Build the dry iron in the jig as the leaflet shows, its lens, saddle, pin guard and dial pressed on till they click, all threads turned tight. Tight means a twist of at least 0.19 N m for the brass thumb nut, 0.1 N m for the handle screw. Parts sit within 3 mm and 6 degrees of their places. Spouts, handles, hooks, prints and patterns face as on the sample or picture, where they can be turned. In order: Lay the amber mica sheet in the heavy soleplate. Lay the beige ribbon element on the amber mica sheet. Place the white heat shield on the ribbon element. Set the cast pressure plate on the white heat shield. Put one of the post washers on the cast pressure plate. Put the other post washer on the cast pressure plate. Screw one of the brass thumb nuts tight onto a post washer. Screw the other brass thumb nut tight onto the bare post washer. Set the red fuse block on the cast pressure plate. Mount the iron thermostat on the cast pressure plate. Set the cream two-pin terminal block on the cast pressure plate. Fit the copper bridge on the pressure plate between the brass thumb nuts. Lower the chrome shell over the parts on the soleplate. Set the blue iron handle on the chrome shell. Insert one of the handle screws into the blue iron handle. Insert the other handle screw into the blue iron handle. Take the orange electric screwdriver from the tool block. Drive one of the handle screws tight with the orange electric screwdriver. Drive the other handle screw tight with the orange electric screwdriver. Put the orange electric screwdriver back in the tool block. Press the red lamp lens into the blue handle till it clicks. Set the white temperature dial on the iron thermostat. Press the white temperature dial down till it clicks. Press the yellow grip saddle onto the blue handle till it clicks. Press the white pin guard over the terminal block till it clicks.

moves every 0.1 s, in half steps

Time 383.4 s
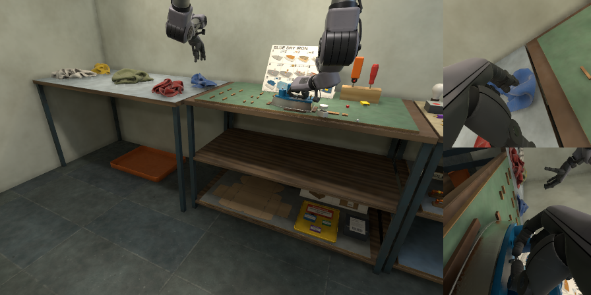C526 R592574545517568571414476544000t515536608i522555610m505543568r488541560l473539554e581513433 L468541634500600500471500404096t515512623i526395624m505394625r484394622l460398603e457501531

hold
hold
R502502501
R504502499i500498499
Rt500501500i500499500
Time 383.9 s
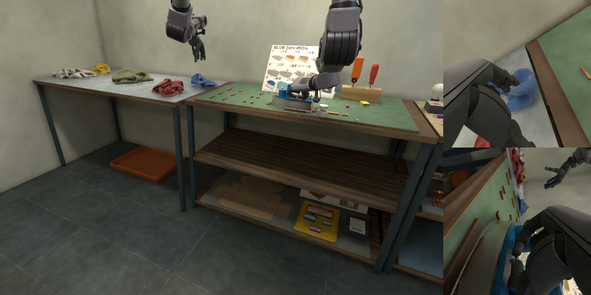C526 R592575545517568571414476544000t515536608i522555610m505543568r488541560l473539554e581513433 L468541634500600500471500404096t515512623i526395624m505394625r484394622l460398603e457501531

Rt500499500i500501500
hold
Rt500498500i500501500
Rt500498500i500503500m500500501r500500501
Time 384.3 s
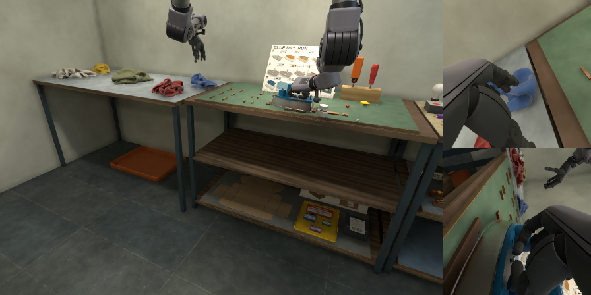C526 R592575545517568571414476544000t515535608i522556610m505543568r488541560l473539554e581513433 L468541634500600500471500404096t515512623i526395624m505394625r484394622l460398603e457501531

Rt500495500i500506500m500500503r500499503l500499503
Rt500497500m500500505r500499504l500499504
Rm500500505r500499504l500499504
Rt501500500r500500503
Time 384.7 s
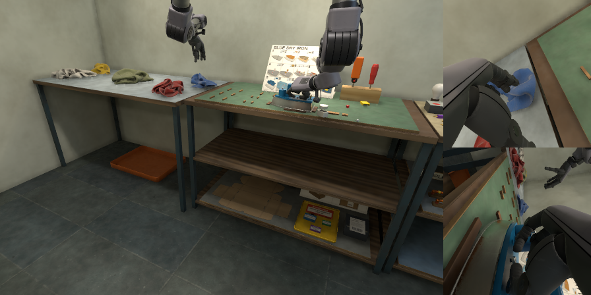C526 R592575545517568571414476544006t515531608i522561610m505543572r489540564l473538558e581513433 L468541634500600500471500404096t515512623i526395624m505394625r484394622l460398603e457501531

Rl500500502
R497496497m500500501l500500501
R496490493
R492484483
